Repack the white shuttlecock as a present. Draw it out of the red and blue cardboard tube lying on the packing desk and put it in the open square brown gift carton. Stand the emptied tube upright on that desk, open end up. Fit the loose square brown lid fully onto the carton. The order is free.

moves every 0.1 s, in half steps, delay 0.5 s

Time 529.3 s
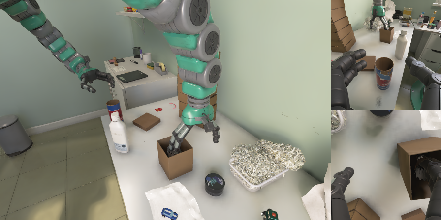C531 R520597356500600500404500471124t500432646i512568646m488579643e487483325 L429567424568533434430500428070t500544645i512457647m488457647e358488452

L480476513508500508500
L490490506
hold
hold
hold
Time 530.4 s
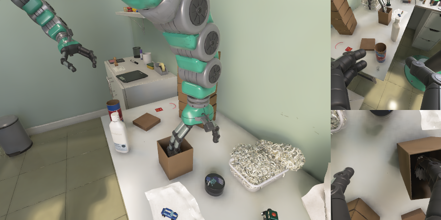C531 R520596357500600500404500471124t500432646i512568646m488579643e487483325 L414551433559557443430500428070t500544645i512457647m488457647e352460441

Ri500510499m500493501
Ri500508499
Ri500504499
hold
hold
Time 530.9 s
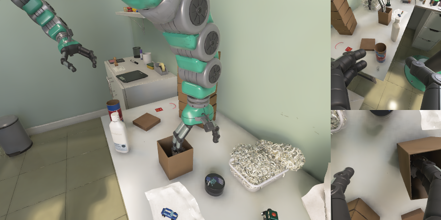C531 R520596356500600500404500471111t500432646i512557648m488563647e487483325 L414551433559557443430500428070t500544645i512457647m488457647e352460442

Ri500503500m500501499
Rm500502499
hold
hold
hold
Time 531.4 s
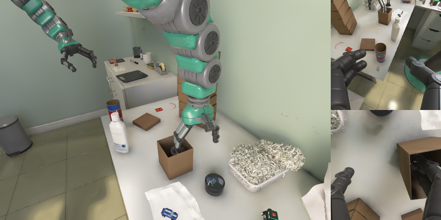C531 R520596356500600500404500471111t500432646i512564647m488557648e487483325 L414551433559557443430500428070t500544645i512457647m488457647e352460442

hold
hold
hold
hold
hold
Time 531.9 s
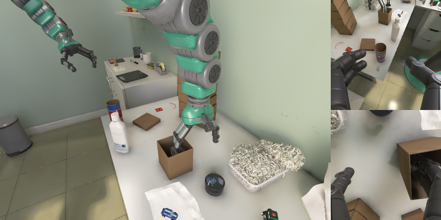C531 R520596356500600500404500471114t500432646i512567647m488559647e487483325 L414551433559557443430500428070t500544645i512457647m488457647e352460442

hold
R500478500t500506500i500496500m500502500
R500454500
R498430504500502500500i500496500
R494418510500504500500t500499500i500501500
R479418527500512500500t500505501i500496501m500495501
R462432547500522500500t500501500i500499500m500500499
R446458568500532500500t500505500i500497500m500497500
R435482580500536502500t500512501i500491501m500491501
R429496584498538502500t500499500i500501500m500501500
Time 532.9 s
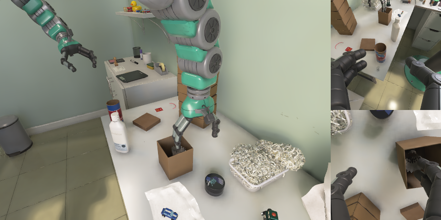C531 R520588357500600500404500471107t500438646i512563647m488560647e485477324 L414551433559557443430500428070t500544645i512457647m488457647e352460442

R431500584500540502500t500494499i500502499m500505499
R433498588502540500500
R433498586502540500500t500497499
R431498584500538500500
R433498586500538500500
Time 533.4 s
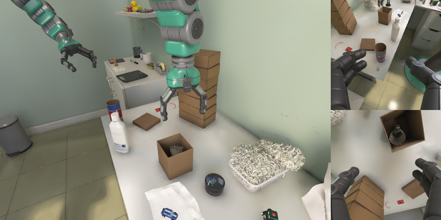C531 R509573370501600500400501492097t500444646i512559648m488556647e474468331 L414551433559557443430500428070t500544645i512457647m488457647e352460441

R433500586502540500500e454528557
R433502584502540502500e452532556
R440516572502536500500e460540551
R452538558500534500500e471552541
R471558533500526500500
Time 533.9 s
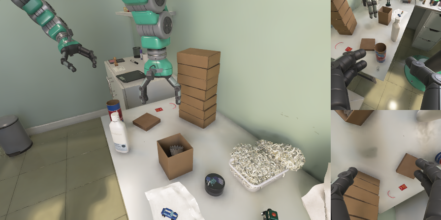C531 R492573392501600500404501528105t500439646i512561647m488560646e462473345 L414551433559557443430500428070t500544645i512457647m488457647e352460441

R487566516502518500500 L500500500
R500560502502512500500
R500542500500508500500
R502518500
hold
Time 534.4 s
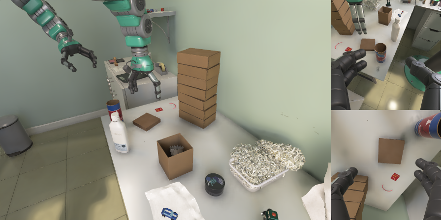C531 R476576412500600500419500558105t500439646i512561647m488561646e452483359 L414551433559557443430500428070t500544645i512457647m488457647e352460441

R502498500
hold
R500504500
R500518500
R500536500
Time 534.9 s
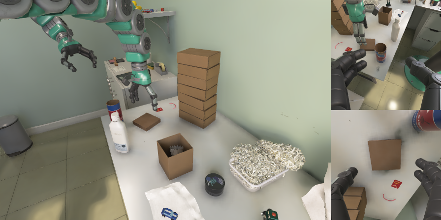C531 R474589414500600499425500566105t500439646i512561647m488561646e451493362 L414551433559557443430500428070t500544645i512457647m488457647e352460441

R498550498
R498558498
R498554498
R500546498
R500536500
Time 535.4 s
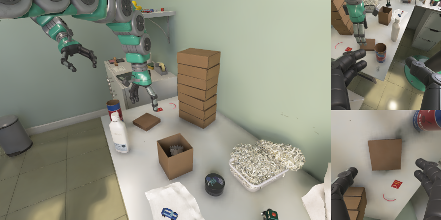C531 R474590414500600500425500566105t500439646i512561647m488561646e451493362 L414551433559557443430500428070t500544645i512457647m488457647e352460441

R500530500
R500526500
R500524500
R500516500
hold
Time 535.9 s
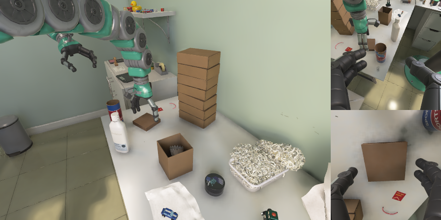C531 R474603414500600499425500566105t500439646i512561647m488561646e452503363 L414551433559557443430500428070t500544645i512457647m488457647e352460441

hold
hold
Rt500507500i500495500m500494500
R500500500
Rt500505500i500495500m500494500
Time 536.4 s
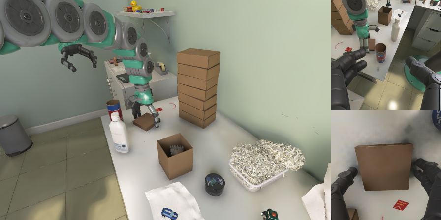C531 R474610414500600500425500566105t500439646i512561647m488561646e453508364 L414551433559557443430500428070t500544645i512457647m488457647e352460441

Rt500501500i500495500m500494500
Ri500495500m500494500
Rt500501500i500495500m500494500
Rt500503500i500495500m500494500
Rt500504500i500495500m500494500
Rt500499500i500495500m500499500
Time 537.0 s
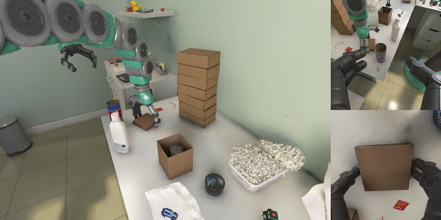C531 R474610414500600500425500566094t500445645i512556647m488555646e453508364 L414551433559557443430500428070t500544645i512457647m488457647e352460441

Ri500495500
Rt500504500i500499500m500497500
Rt500509500i500498500m500494500
Rt500512500i500495500m500492500
Ri500493500
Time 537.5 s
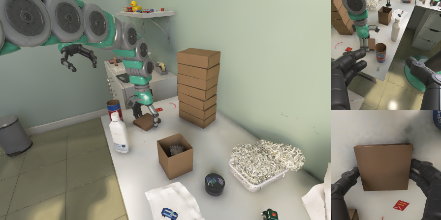C531 R474610414500600500425500566085t500446645i512549647m488548646e453508364 L414551433559557443430500428070t500544645i512457647m488457647e352460441

Rt500511500i500491500m500490500
hold
hold
Ri500492500
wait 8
R506484488500502500500t500509500i500494500m500493500
R513464474500504500500t500507500i500495500m500494500
R519440461500506500500i500496500
R524426453500506500500t500506501m500495500
R530418447500508500500t500505501i500497500
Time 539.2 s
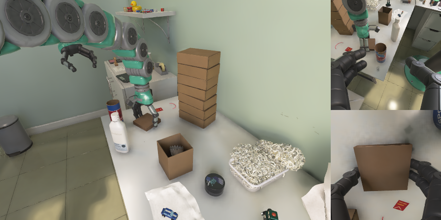C531 R474610414500600500425500566082t500447645i512547647m488547646e453508364 L414551433559557443430500428070t500544645i512457647m488457647e352460441

R532414443500510500500m500496500
R534416435498510500500t500505500i500498500
R536424427498512502500
R543438419498516502500
R547454411498520502500
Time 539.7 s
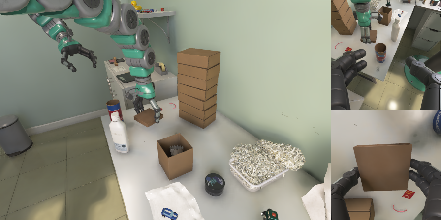C531 R478597405500600500428500569083t500447645i512547647m488547646e454494358 L414551433559557443430500428070t500544645i512457647m488457647e352460441

R549466406498524500500
R551478402498524500500
R551486404498524500500
R549494406498522500500m500496500
R543510417498518500500
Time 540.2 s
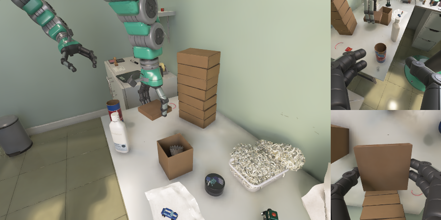C531 R488578387500600501436499577084t500447645i512548647m488547646e460473344 L414551433559557443430500428070t500544645i512457647m488457647e352460442

R534524433498512500500
R526526453500508500500
R517518469500504500500
R509508484
hold
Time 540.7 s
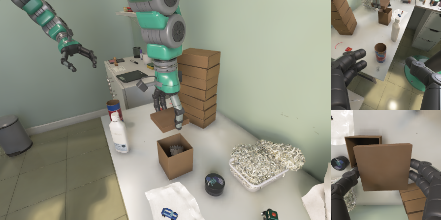C531 R501574362500600501454500589084t500447645i512548646m488547646e469462327 L414551433559557443430500428070t500544645i512457647m488457647e352460441

R500500500
hold
R500502500
R500506496502500506500
R498510492504500512500
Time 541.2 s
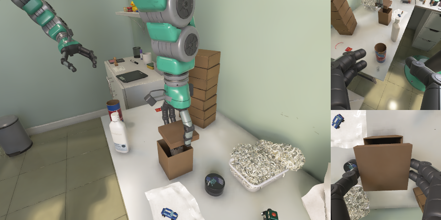C531 R506579352500600500458500591084t500447645i512548646m488547646e475464320 L414551433559557443430500428070t500544645i512457647m488457647e352460441

R496516490505500516500
R496518490505498516500
R498520492506500512500
R498518498504500508500
R496514502500500502500
R494510504
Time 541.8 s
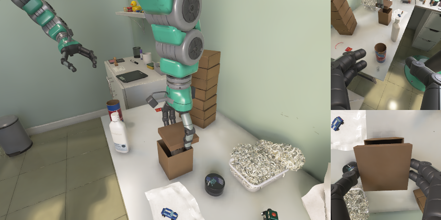C531 R505580351495600502458496591084t500447645i512548646m488547646e478465318 L414551433559557443430500428070t500544645i512457647m488457647e352460441

R492506504498500496500
R492502502498500494500
R492502502498500494500
R492502502498500494500
R492504504498500494500
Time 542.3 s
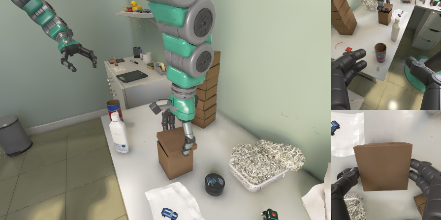C531 R504585350487599504458491590084t500447645i512548646m488547646e483470315 L414551433559557443430500428070t500544645i512457647m488457647e352460441

R494504502498500494500
R494504502496500494500
R494504502496500494500
R494504502498500492500
R496504502498500494500
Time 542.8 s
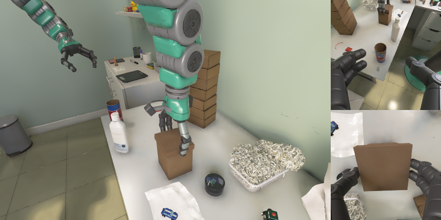C531 R502585351493600503458494591084t500447645i512548646m488547646e479469318 L414551433559557443430500428070t500544645i512457647m488457647e352460441

R496504500498500496500
R498506500498500496500
R500508500
R500510502
hold
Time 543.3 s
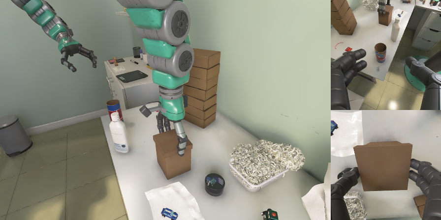C531 R501586352498600501458499591084t500447645i512548646m488547646e475468321 L414551433559557443430500428070t500544645i512457647m488457647e352460441

hold
hold
R500506500t500509501i500494500m500493500
R500508500t500516500i500489500m500488500
R502512502t500522499i500485499m500484499
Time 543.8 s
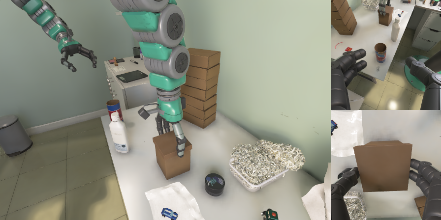C531 R501588352500600499458501591084t500446645i512548647m488547646e473469322 L414551433559557443430500428070t500544645i512457647m488457647e352460441

R502514502i500485499m500483499
R500516502t500522499i500485499m500483499
R500518500
R500518500
R500520500
R500520500
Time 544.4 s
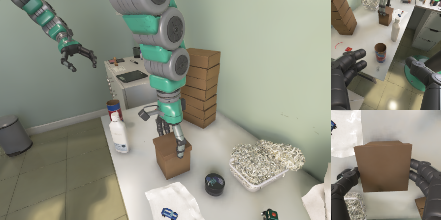C531 R501589352500600499458501591081t500448645i512546646m488546646e474470323 L414551433559557443430500428070t500544645i512457647m488457647e352460441

hold
hold
R500516500t500511500i500493500m500492500
R500514500t500499500i500499500m500499500
R500510500i500501500m500501500
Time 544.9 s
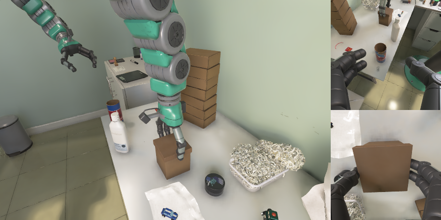C531 R501591352500600500458500591081t500448645i512545646m488545646e475471323 L414551433559557443430500428070t500544645i512457647m488457647e352460441

R500506500t500499500i500501500m500501500
R500500500t500499500i500502500m500502500
R500494500t500498500i500502500m500502500
R500478500t500493500i500510500m500510500
R500460500t500492501i500512501m500512501
R500440496t500496501i500509501
R500426490m500504500
